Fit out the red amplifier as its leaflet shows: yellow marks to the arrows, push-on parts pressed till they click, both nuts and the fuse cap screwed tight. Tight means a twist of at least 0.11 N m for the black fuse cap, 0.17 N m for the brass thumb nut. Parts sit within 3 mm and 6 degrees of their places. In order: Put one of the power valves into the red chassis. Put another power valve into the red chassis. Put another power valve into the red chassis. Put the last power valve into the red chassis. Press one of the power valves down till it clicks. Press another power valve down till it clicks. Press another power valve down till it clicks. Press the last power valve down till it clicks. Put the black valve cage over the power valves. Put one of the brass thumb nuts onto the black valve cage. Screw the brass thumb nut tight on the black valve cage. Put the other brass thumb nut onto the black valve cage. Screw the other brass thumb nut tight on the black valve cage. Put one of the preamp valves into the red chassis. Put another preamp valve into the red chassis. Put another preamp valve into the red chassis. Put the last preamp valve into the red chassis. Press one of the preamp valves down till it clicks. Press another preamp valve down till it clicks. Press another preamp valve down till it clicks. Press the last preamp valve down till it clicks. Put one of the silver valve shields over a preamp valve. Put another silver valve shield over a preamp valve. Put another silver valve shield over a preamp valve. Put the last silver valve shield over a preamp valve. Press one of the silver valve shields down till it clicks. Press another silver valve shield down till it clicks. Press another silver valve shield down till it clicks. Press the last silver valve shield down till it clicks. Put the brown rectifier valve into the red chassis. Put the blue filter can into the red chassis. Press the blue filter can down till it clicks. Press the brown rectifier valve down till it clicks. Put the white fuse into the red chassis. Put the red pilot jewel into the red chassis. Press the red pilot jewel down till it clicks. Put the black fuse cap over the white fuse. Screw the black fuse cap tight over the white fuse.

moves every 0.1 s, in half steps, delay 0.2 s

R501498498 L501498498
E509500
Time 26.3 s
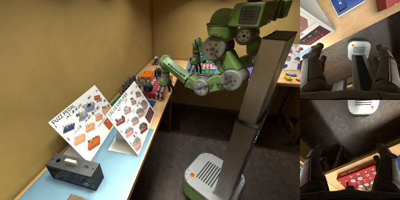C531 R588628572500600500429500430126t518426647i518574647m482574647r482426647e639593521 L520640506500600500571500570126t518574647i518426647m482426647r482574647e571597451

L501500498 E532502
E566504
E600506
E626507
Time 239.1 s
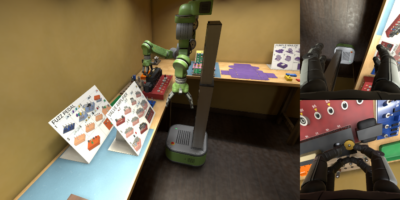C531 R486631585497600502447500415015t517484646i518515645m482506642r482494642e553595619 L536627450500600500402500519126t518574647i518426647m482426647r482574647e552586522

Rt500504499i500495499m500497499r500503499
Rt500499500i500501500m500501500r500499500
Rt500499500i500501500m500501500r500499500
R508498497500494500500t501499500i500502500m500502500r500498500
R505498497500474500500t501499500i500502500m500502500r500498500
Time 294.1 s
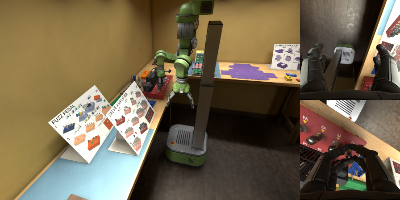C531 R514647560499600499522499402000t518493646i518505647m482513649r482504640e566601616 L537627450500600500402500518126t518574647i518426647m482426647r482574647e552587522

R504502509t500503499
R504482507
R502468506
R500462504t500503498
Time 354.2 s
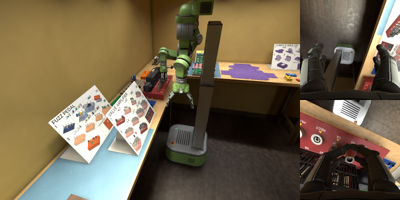C531 R522647585500600499515499401000t519494646i518507646m482518647r482480647e581601633 L537627450500600500402500518126t518574647i518426647m482426647r482574647e552587522

hold
hold
hold
Rt500500499i500499499m500496498r500505498
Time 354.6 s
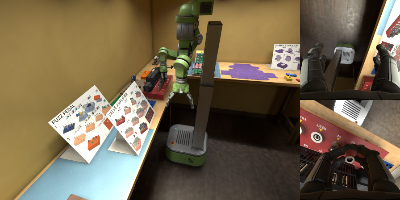C531 R522647585500600499517499401000t519494646i518507646m482518647r482480646e581600633 L537627450500600500402500518126t518574647i518426647m482426647r482574647e552587522

Rt500492500i500507500m500501499r500500499
Rt500484501i500515501m500506500r500496500
Rt500483501i500517501m500506500r500495500
Rm500506501r500495501
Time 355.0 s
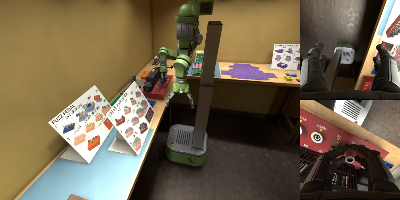C531 R522647585500600499517499401003t519490646i518509645m482519646r482480646e581600633 L537627450500600500402500518126t518574647i518426647m482426647r482574647e552587522

Rm500503500r500497500
Rt500498500
hold
hold
R501496502t500501500m500499500
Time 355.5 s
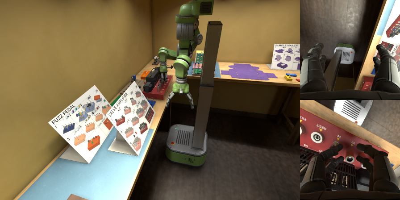C531 R522647585500600499517499401034t519475647i518525647m482525647r482475646e581600633 L537627450500600500402500518126t518574647i518426647m482426647r482574647e552587522

R501482502t500502499i500497499m500497499r500502499
R500466504500496500500t500508498i500489497m500489497r500510498
R495448518501476502500t500502500i500498500m500498500r500502500
R485434536500452504500t500506498i500492498m500491498r500509498
R475428557502424506500t500496501i500505502m500505502r500496502
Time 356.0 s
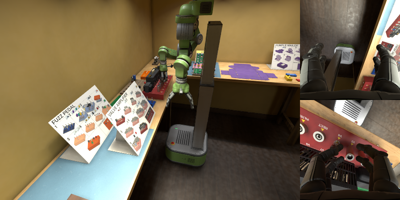C531 R522643585500600499518499402028t519478646i518522646m482522646r482477646e581599633 L537627450500600500402500518126t518574647i518426647m482426647r482574647e552587522

R468430573503402505500e503456508
R459438581506390506500r500495502e495474503
R451450586506386506500e486482500
R439470594506386501500m500501500e470490498
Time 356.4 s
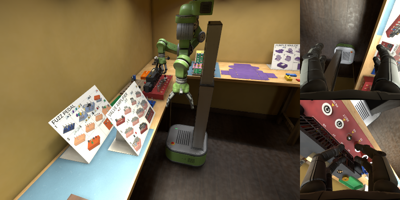C531 R517629596497600499563501423027t519478646i518521646m482520646r482479646e582590634 L537627450500600500402500518126t518574647i518426647m482426647r482574647e552587522

R429488600504390500500e454494499
R420506601502400496500e436498501
R417520601502408492500e421494506
R423536595502422492500e422494512
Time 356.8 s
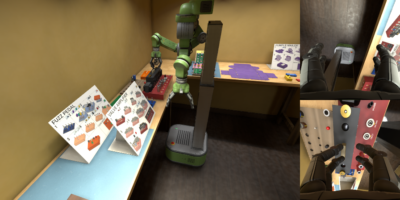C531 R505622615496600498600503493031t519476646i518523647m482523647r482477647e576587634 L537627450500600500402500519126t518574647i518426647m482426647r482574647e552587522

R431550589501436494500e436498515
R453572578503452501500e463516517
R471588569503466505500
R488590551503480508500
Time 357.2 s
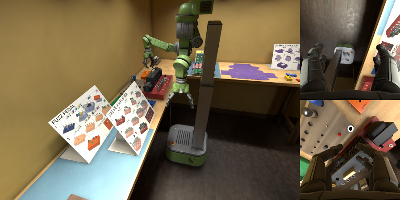C531 R489629634504600498588497548031t519476646i518523647m482523647r482477647e561586637 L537627450500600500402500518126t518574647i518426647m482426647r482574647e552587522

R495576537501488509500
R500556522
R499536510500498504500
R499518503
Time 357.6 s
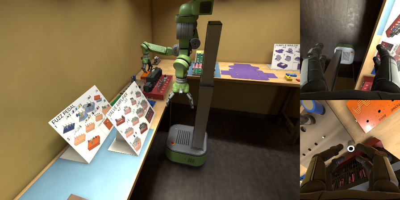C531 R484646645502600499578499563031t519476646i518523647m482523647r482477647e559593639 L537627450500600500402500518126t518574647i518426647m482426647r482574647e552587522

R501508502
R503500501501500502500
hold
hold
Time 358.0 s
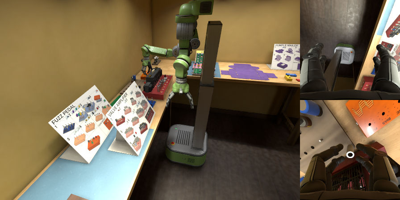C531 R484651647500600500577500564031t519476646i518523647m482523647r482477647e560596639 L537627450500600500402500518126t518574647i518426647m482426647r482574647e552587522

hold
hold
hold
R503512501
R503526501
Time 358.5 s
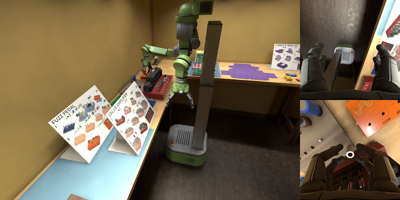C531 R484651647500600500577500564031t519476646i518523647m482523647r482477647e560596639 L537627450500600500402500518126t518574647i518426647m482426647r482574647e552587522

R503532501
R503528501500500500500
R503516501
hold
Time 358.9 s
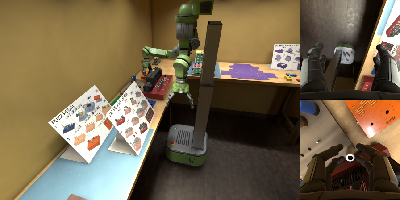C531 R484657647500600500577500564031t519476646i518523647m482523647r482477647e561597639 L537627450500600500402500518126t518574647i518426647m482426647r482574647e552587522

R502500503
hold
Rt500502500i500497500m500497500r500503500
Rt500505500i500495500m500495500r500506500
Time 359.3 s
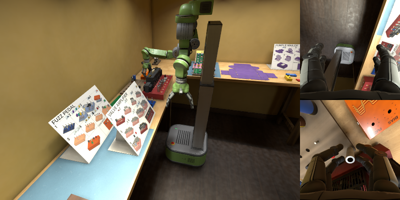C531 R484658647500600500577500564031t519476646i518523647m482523647r482477647e561598639 L537627450500600500402500518126t518574647i518426647m482426647r482574647e552587522

Ri500494500m500495500
Rt500505500i500494500m500495500r500506500
Rt500505500i500494499m500499499r500501499
Rt500505500i500494499m500499499r500500499
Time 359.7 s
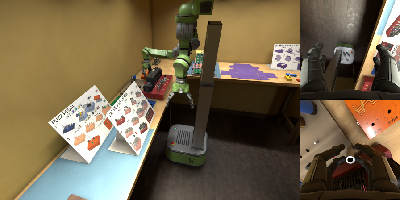C531 R484658647500600500577500564022t519481646i518519647m482520647r482481647e561598639 L537627450500600500402500518126t518574647i518426647m482426647r482574647e552587522

R503500501t500505500i500495500
Rt500505500i500496500m500499500
Rt500505500i500496500
Rt500505500i500495500
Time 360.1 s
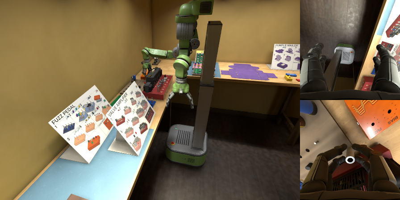C531 R484658647500600500577500564011t519486646i518513646m482520647r482480647e561598639 L537627450500600500402500518126t518574647i518426647m482426647r482574647e552587522

Rt500505500
Rt500505500i500496500
Rt500500499i500499499m500497499r500502499
Rt500503498i500494497m500492498r500508498
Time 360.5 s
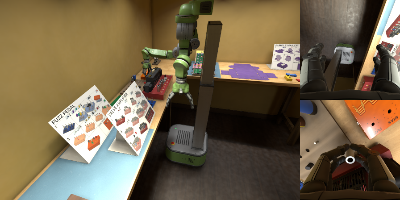C531 R484658647500600500577500564000t519493647i518508647m482520647r482480647e561598639 L537627450500600500402500518126t518574647i518426647m482426647r482574647e552587522

Rt500505497i500491495m500488496r500511496
hold
Rt500501499i500497499m500495498r500505499
Rr500504499
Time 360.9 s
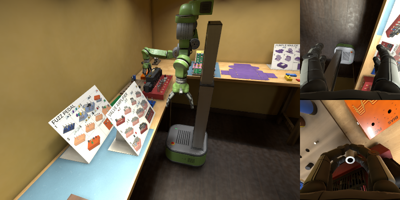C531 R484658647500600500577500564000t519494646i518506646m482519647r482481646e561598639 L537627450500600500402500518126t518574647i518426647m482426647r482574647e552587522

hold
hold
hold
hold
Rm500495499
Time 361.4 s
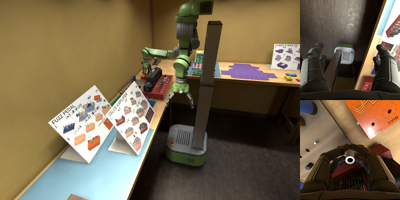C531 R484658647500600500577500564000t519493646i518506646m482519646r482481646e561598639 L537627450500600500402500518126t518574647i518426647m482426647r482574647e552587522

hold
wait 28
R503496501
R502482499500504500500
R501462497499510498500
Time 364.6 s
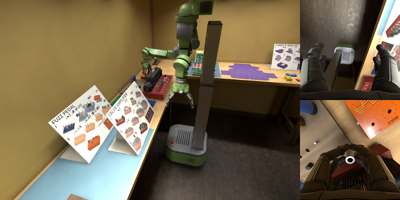C531 R484658647500600500577500564000t519493646i518506646m482519647r482481646e561598639 L537627450500600500402500518126t518574647i518426647m482426647r482574647e552587522

R502436492496526498500
R507412486496546498500
R515396476497572502500
R524394468496592505500
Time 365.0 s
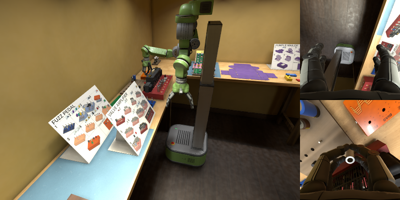C531 R484651646501600499583500556000t519493646i518506646m482519647r482481646e560596639 L537627450500600500402500518126t518574647i518426647m482426647r482574647e552587522

R537402462494600509500
R550410459491602513500
R562420453488598515500
R574428448485592514500
